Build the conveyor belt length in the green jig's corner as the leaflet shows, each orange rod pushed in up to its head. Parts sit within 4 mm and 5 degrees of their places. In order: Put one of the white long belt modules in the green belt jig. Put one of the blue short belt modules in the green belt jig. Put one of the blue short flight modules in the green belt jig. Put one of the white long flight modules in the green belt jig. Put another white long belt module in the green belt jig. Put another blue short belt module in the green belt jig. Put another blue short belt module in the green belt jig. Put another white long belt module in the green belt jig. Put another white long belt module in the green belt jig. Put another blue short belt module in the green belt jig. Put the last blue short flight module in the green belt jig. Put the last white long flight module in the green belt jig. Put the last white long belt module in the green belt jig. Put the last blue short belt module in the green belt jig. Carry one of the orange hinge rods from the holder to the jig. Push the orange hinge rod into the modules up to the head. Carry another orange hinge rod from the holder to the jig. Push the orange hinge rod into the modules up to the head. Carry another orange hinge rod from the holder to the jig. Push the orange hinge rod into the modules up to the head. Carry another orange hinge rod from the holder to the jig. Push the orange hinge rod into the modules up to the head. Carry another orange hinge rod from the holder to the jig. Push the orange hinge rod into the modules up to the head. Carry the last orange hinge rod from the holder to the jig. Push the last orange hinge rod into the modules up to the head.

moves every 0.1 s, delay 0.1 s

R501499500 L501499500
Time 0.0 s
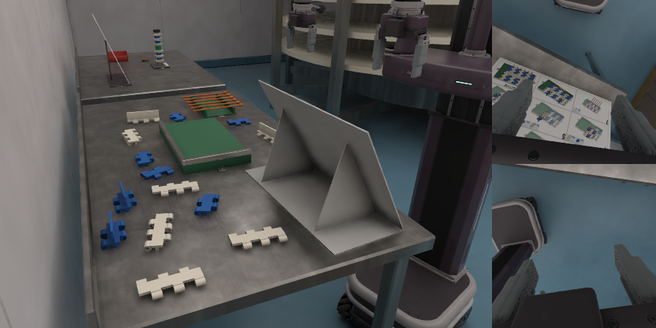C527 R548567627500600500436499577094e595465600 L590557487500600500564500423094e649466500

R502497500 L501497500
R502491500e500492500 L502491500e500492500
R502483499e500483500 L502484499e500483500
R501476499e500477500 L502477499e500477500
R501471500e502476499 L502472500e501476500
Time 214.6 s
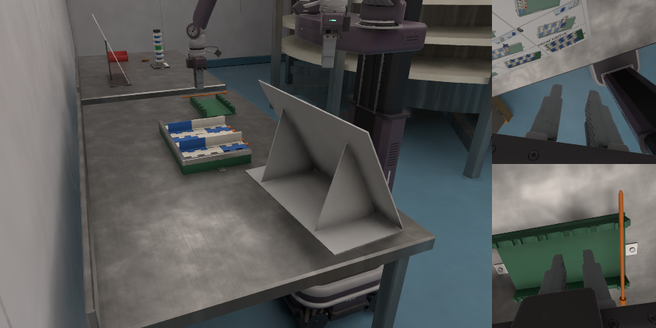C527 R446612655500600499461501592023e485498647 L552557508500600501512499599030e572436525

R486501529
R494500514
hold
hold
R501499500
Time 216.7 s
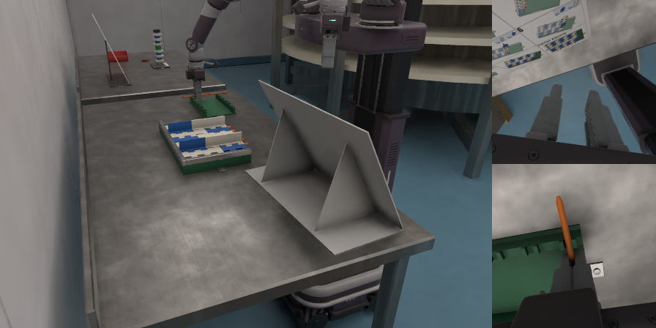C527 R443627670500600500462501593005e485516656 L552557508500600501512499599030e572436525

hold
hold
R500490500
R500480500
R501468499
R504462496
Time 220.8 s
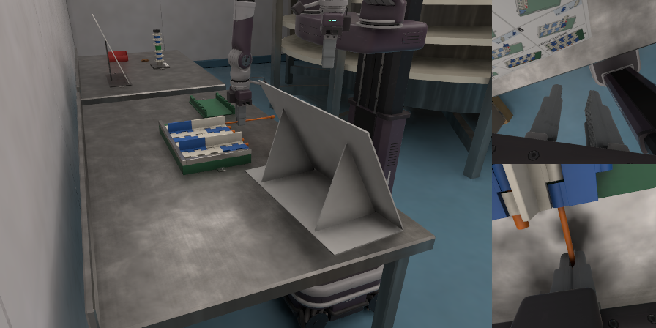C527 R492626580500600500461500592005e506501591 L552557508500600501512499599030e571435524

hold
R495500499
R490499497
R488499495
R487499495
R488499496
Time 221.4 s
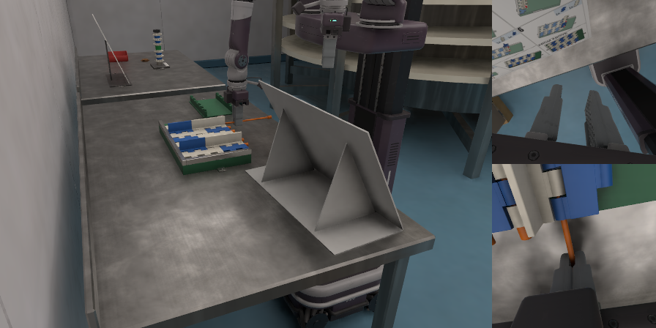C527 R489626579500600500461500592005e505502591 L552557508500600501512499599030e571435524

R487499495
R488499495
R488499495
hold
R498499500500500500518
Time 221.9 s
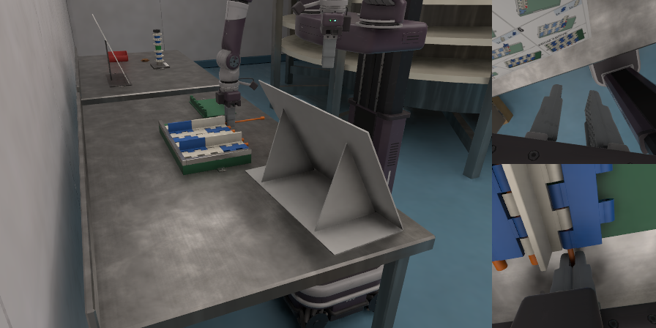C527 R483626577500600500462500592005e503503591 L552557508500600501513499599030e571435524

hold
hold
hold
R502499501
R511499505
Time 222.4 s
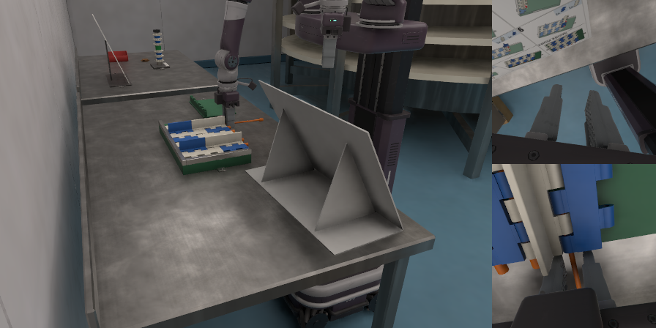C527 R482626576500600500462500592023e502504591 L552557508500600501512499599030e571435524

R523499510
R543500518
R558500524e524491502
R567500529e522492496 Le499499499
R564499528e518495490 Le500500499
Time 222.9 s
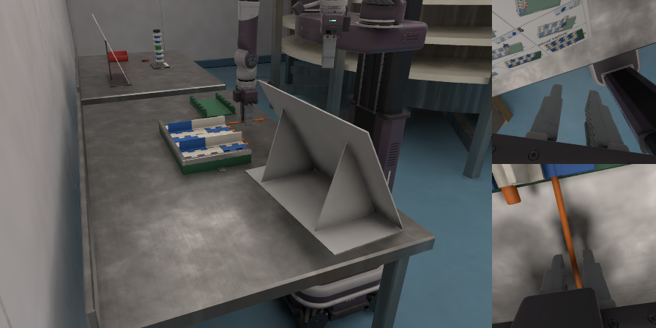C527 R501626584500600500462500592023e508500591 L552557508500600501513499599030e571435524

R550499523500500500500
R533499515500500500477
R517500508
hold
hold
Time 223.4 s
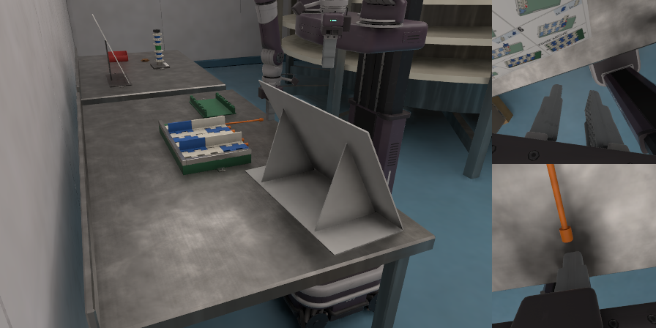C527 R520626592499600500462500592000e516499588 L552557508500600501513499599030e571435524

R499500500
R493500497
R487500495
R484499494
R485499494
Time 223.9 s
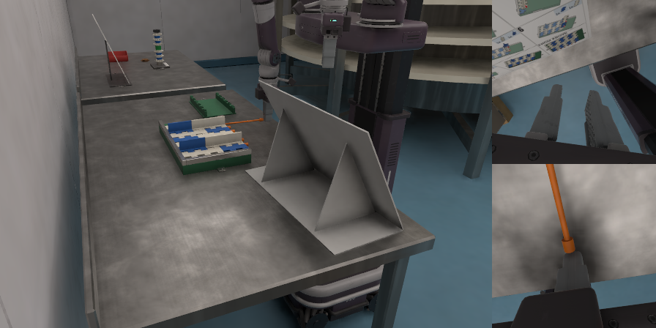C527 R516626591500600500462500592000e515499588 L552557508500600501513499599030e571435524

R486499494
R487499495
R486499494
R486500495
R486500494
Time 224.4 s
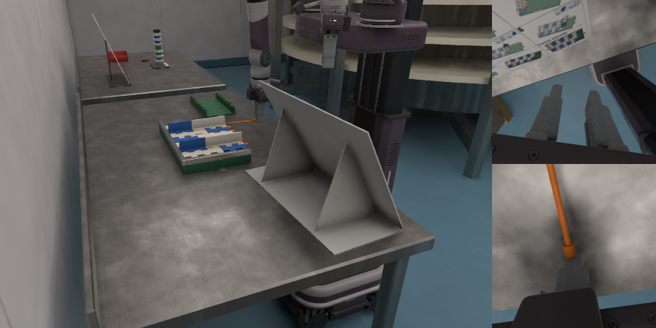C527 R509626588500600500462500592000e511499589 L552557508500600501512499599030e571435524

R487499495e491500498
R488499495e489500496
R487499495e490500498 Le502501501
R487499495
R487499495
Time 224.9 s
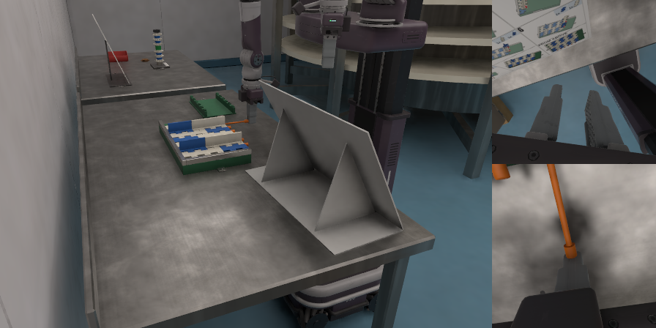C527 R501626585500600500462500592000e507499589 L552557508500600501513499599030e570435524

R487499495
R486500495e498503503 Le499501499
R486499494e499502503
R487499495e497502501
R487499495e497502501 Le500501501
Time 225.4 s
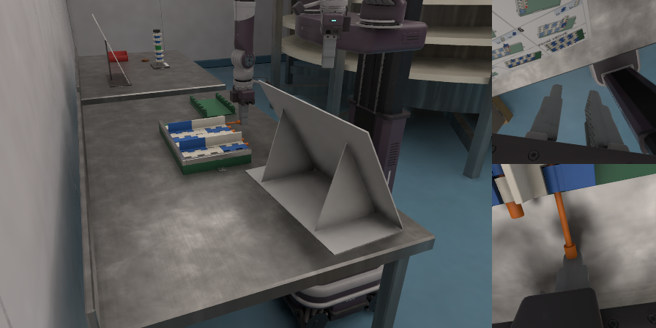C527 R494626581500600500462500592000e505500589 L552557508500600501512499599030e571435524

R487499495
R486499495
R486499495
R486499495
R487499494
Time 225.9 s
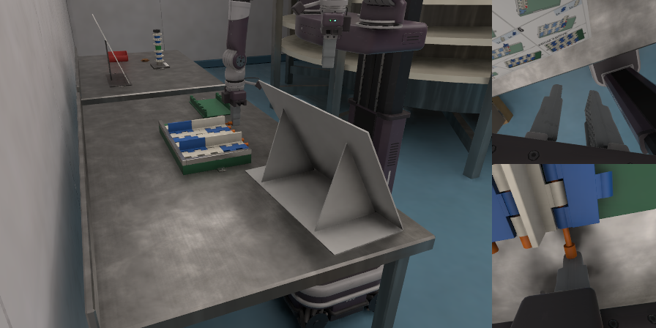C527 R487626578500600500462500592000e503501590 L552557508500600501513499599030e571435525

R489499495
R490499496
hold
R497499499
hold
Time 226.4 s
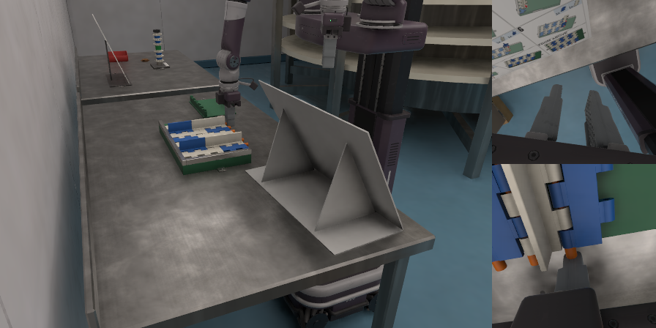C527 R483626577500600501462499592000e501503590 L553557508500600501512499599030e571435525

hold
hold
R502495501
R507488503
R511475505
R513463506500500500521
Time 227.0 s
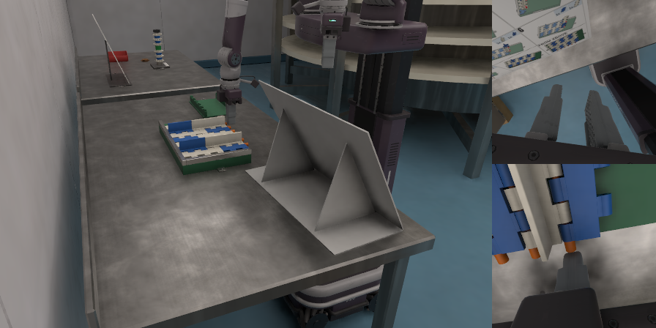C527 R484623577500600500462500592000e502500590 L552557508500600501512499599030e571436525

R517456507
R522456510500500499540
R528459512500500499540
R531463514501500499529
R527473512
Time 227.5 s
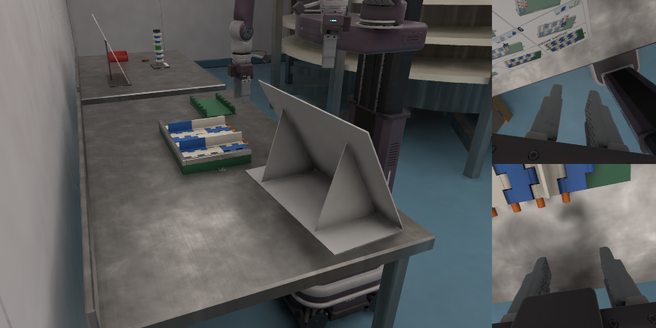C527 R493603581499600500461500592061e509479594 L552557508500600501512499599030e571436525

R519483509
R510492505
hold
R501499501
hold
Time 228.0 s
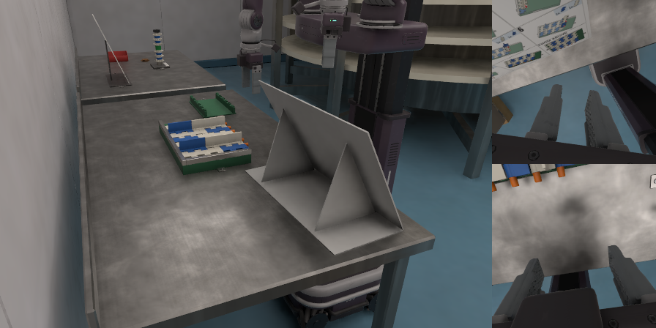C527 R501595585500600500461500592080e515471596 L552557508500600501512499599030e571436525

hold
hold
hold
hold
hold
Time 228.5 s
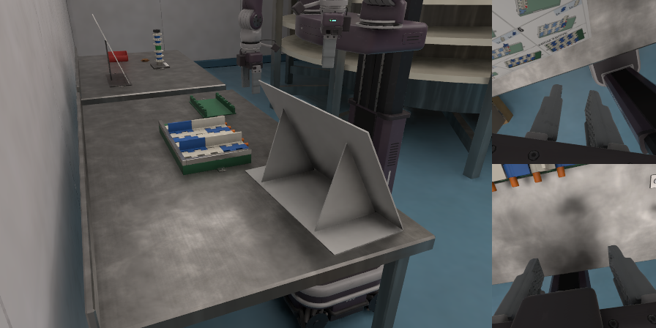C527 R501595584500600501461499592080e515470596 L552557508500600501513499599030e571436525

hold
hold
hold
hold
hold
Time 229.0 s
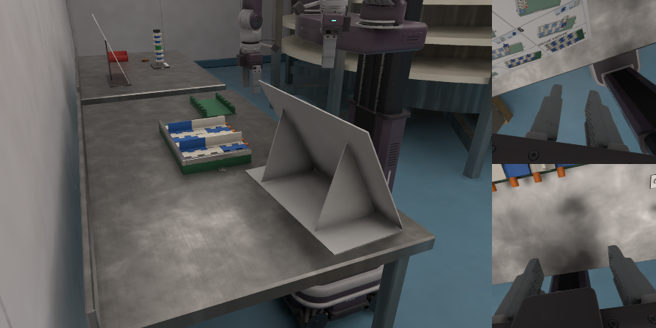C527 R501595584500600501461499592080e515470596 L552557508500600501512499599030e571436525

done
